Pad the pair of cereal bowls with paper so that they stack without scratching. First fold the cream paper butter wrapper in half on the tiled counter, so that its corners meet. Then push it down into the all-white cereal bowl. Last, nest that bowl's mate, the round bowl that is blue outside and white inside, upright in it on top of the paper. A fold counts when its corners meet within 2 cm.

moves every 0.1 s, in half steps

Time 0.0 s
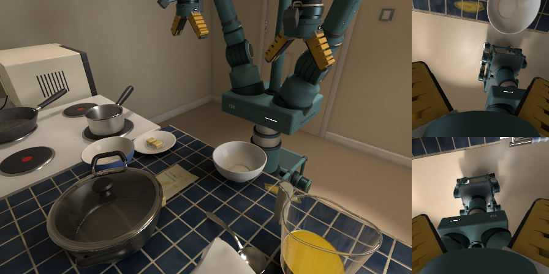C531 R485530460500600500429500570087e507477541 L548535383500600500429500570087e608480443

hold
L493504500500496500500
L483510500500490500492
L468520500500480500500
L454530499500472500494
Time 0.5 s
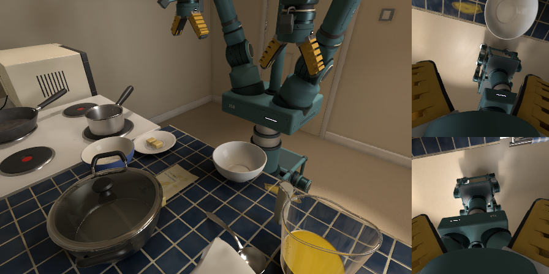C531 R485530460500600500429500570087e507477541 L544538383500600500422500562076e606481441

L444536500500466500500
L440538499499464502493
L437540499499462502500
L437540499499462502493
L437540499500462500500
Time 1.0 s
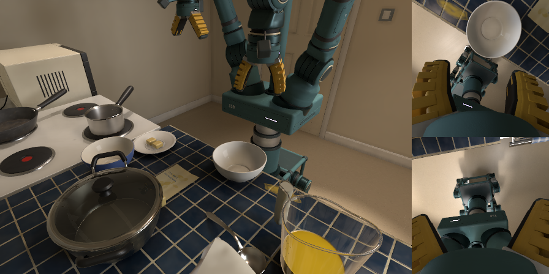C531 R485530460500600500429500570087e507477541 L528549383499600500406500533063e594485436

L440540499500462500493
L437540499499462502500
L437540499499462502492
L438538501499462502500
L438538501500462503493
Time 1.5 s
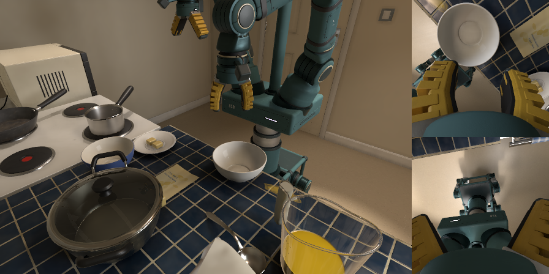C531 R485530460500600500429500570087e507477541 L513558383499600499400499502050e580490431

L438538501500462503500
L440540499500462500492
L437540499500462500500
L437540499499462502493
L440540499499462502500
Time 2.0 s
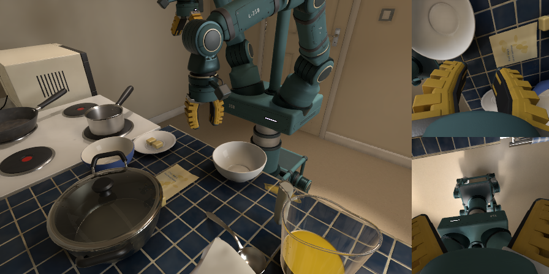C531 R485530460500600500429500570087e507477541 L495570383499600499407499464033e565499429

L438540501499462502492
L438540501499462502500
L440540499499462502494
L443544497499464502500
L450548494499466502500
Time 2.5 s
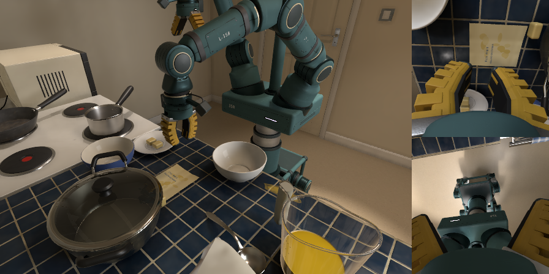C531 R485530460500600500429500570087e507477541 L479581382499600499424498435023e549511429

L460556491500476500500
L465566487
L472574485
L478576482
L483568483
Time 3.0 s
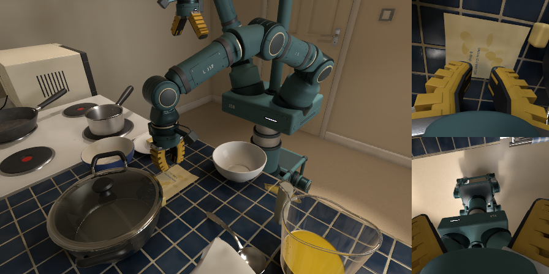C531 R485530460500600500429500570087e507477541 L471599379499600499430499429023e539528427

L486552488
L493532493
hold
L500500500
hold
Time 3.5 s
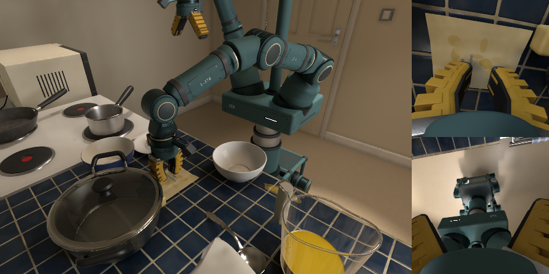C531 R485530460500600500429500570087e507477541 L470605377499600499429498429023e537535425

hold
L500502497
L501506496499500502500
L502510494
L502510494499500502500
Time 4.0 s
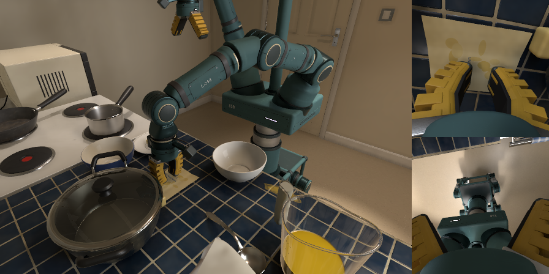C531 R485530460500600500429500570087e507477541 L470606376498600498429497429023e537535425

L501512496
L501512498
L500512500
L500510500
L500510500
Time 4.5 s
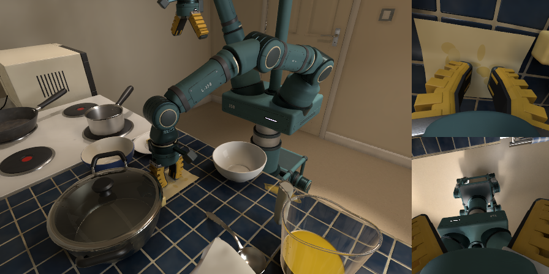C531 R485530460500600500429500570087e507477541 L470609376498600498429497429023e537536425

L500510500
L500512500
L500512500
L500500500
hold
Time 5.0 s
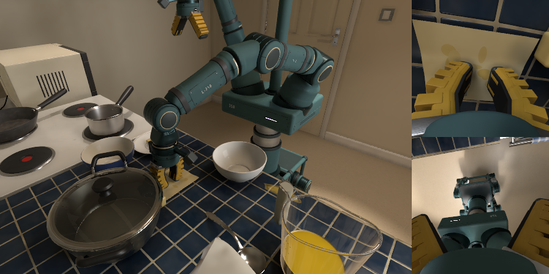C531 R485530460500600500429500570087e507477541 L470610376498600498429497429022e537537424

hold
hold
hold
hold
L507504510501500498500
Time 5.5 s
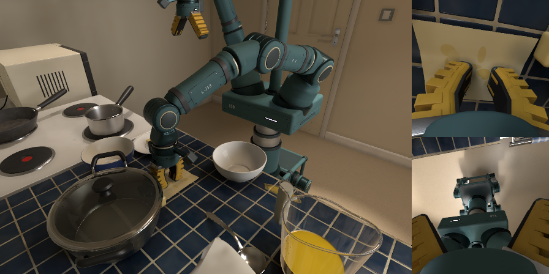C531 R485530460500600500429500570087e507477541 L470610376498600498429497429022e537537424

L518506523502500497500
L527506534502500497500
L533506540502500497496
L537506545
L538506547
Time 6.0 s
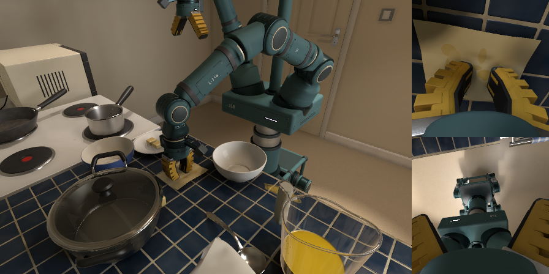C531 R485530460500600500429500570087e507477541 L478610386499600499429499429022e540525427

L538506544
L538506544
L538506544501500498490
L537506545501500498490
L537504545501500498507
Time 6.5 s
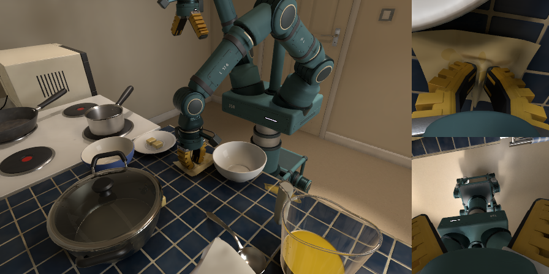C531 R485530460500600500429500570087e507477541 L487610397500600499430499429013e546513431

L538504544
L538506544
L539506545
L538506544
L539506542
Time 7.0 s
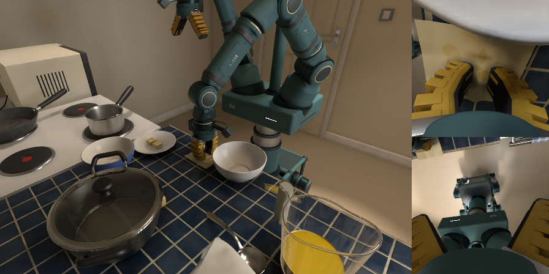C531 R485530460500600500429500570087e507477541 L496610409500600500429499429021e550504436

L540506543
L537506541
L535506537
L528506527500500500497
L516508516495500504500
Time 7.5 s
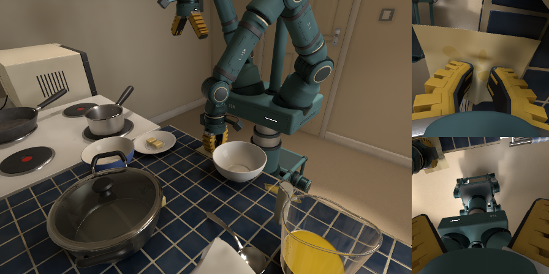C531 R485530460500600500429500570087e507477541 L505610417499600499429498429021e554497441

L507508507489500509500
L505510503483500517500
L503514502477500523500
L503514502472500526500
L503514502472500526500
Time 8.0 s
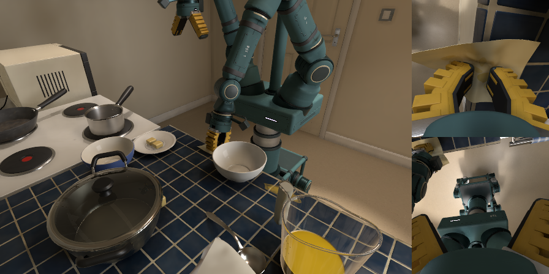C531 R485530460500600500429500570087e507477541 L505611418482597482432474431020e553493451

L502514501474500526500
L502514501473500528500
L502514501472500526500e436532594
L500514500472500526500e431544594
L500512500472500526500e434554583
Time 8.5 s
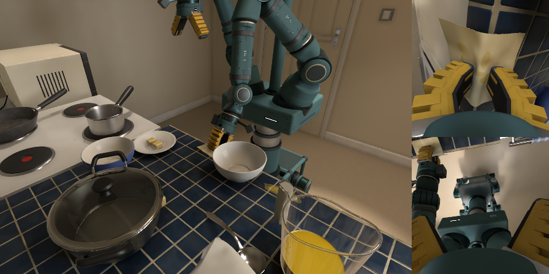C531 R485530460500600500429500570087e507477541 L506613418457579457444439444020e539498473

L500512497475500524500e443556567
L498510496484500516500e462540540
Le485518511
hold
hold
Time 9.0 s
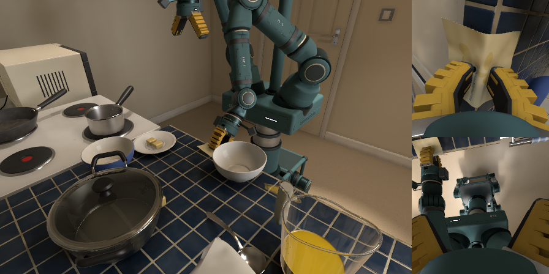C531 R485530460500600500429500570087e507477541 L506614419450570450451429450021e532505482

hold
L496506495501500498490
hold
hold
hold
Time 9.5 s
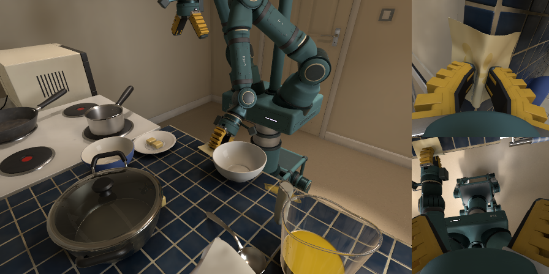C531 R485530460500600500429500570087e507477541 L506613419450571450450429450016e533504482

L495508494500500500491
hold
L493510493500500500494
L495510494500500500494
L493510493
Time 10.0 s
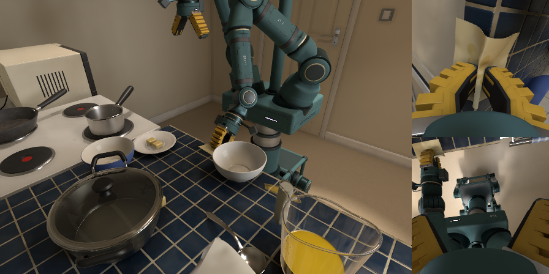C531 R485530460500600500429500570087e507477541 L507613419449570450451429450007e533504482

L493510495
L495508497
L495506497
L497504498
L500502500501500498500
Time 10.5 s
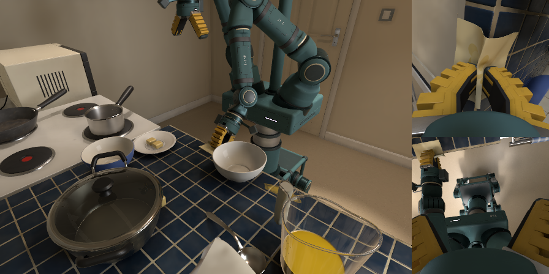C531 R485530460500600500429500570087e507477541 L507613419450570450451429450005e533503483

L502500501501500498490
L502500501
hold
hold
hold
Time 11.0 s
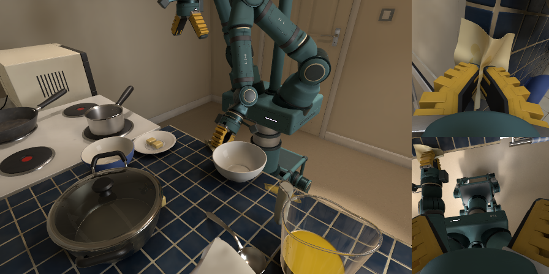C531 R485530460500600500429500570087e507477541 L507612420450570450450429450000e534503483

hold
hold
hold
L504486505496500502500
L510468510493500507500
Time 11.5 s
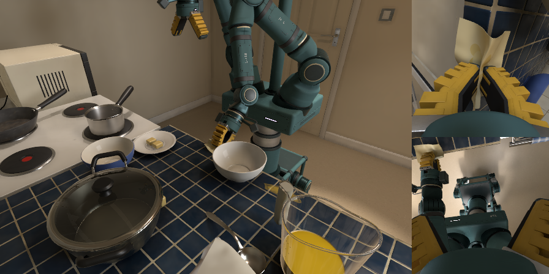C531 R485530460500600500429500570087e507477541 L508610420449569449451428451000e535502484

L512452514488500511500e522480542
L510448510486500512500e521482547
L491464491488500514500e503500527
L474490474491500509500e483516500
L477516477500498500500
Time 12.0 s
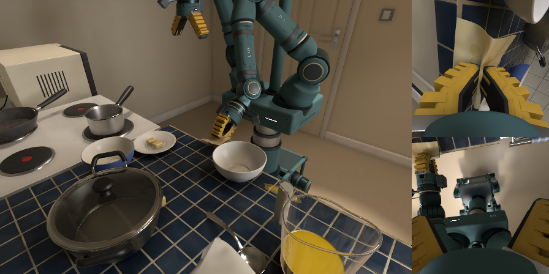C531 R485530460500600500429500570087e507477541 L507602419443559443458419458000e537500491

L493532493509498491500
L505536503512500486500
L505532506515502486500
L504522505517500483500
L502516504522500479500
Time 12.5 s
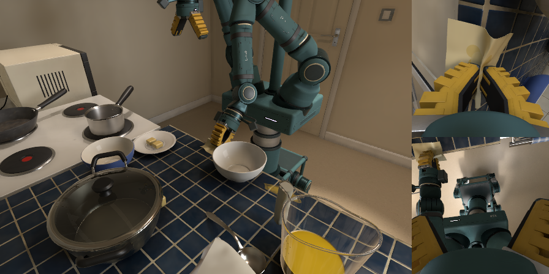C531 R485530460500600500429500570087e507477541 L507610419452573451449432448000e536500483

L502510504525500476500
L503510502525500476500
L503508500520500482500
L503504500514500488514
L503504502506500495509
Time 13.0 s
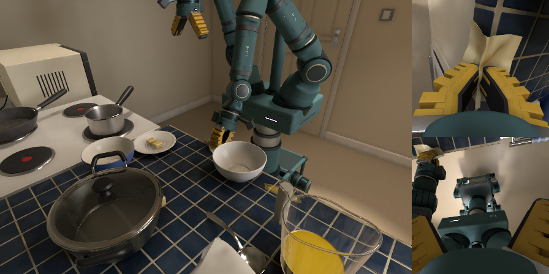C531 R485530460500600500429500570087e507477541 L507611420465587464439450438000e544494469

L504506505500500500517
L504508505495500504500
L502506504491500509509e476516534
L502506501490500510500
L500510500491500509521
